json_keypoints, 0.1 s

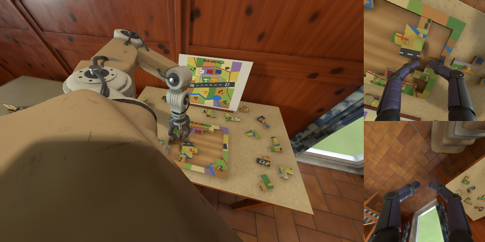R 320 -342 318, 0 0 -100, 0 100 0, 18, tips 0 -17 146, 0 17 147. L 214 350 79, -4 -12 -99, -93 37 0, 17, tips 0 17 146, 0 -17 146. Base. Head 59 51. Camera 58 65 613, 32 54 -78, 86 -51 0
{"right": {"points": [320.4, -342.2, 438.2, 320.2, -360.7, 318.1, 320.3, -323.1, 318.2], "thumb": [0.0, -17.4, 145.9], "index": [0.0, 16.7, 146.7]}, "left": {"points": [219.2, 363.4, 198.3, 196.9, 356.5, 79.2, 231.4, 342.6, 79.3], "thumb": [0.0, 17.3, 146.1], "index": [0.0, -16.5, 146.4]}, "base": [0.0, 0.0, 0.000], "head": [1.037, 0.895]}

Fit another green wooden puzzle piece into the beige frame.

{"right": {"points": [319.9, -341.5, 438.5, 319.8, -360.3, 318.5, 319.9, -322.4, 318.6], "thumb": [0.0, -17.6, 146.0], "index": [0.0, 16.6, 146.5]}, "left": {"points": [181.3, 408.1, 198.0, 160.1, 397.4, 79.0, 196.0, 388.9, 79.0], "thumb": [0.0, 16.9, 146.0], "index": [0.0, -16.1, 146.3]}}
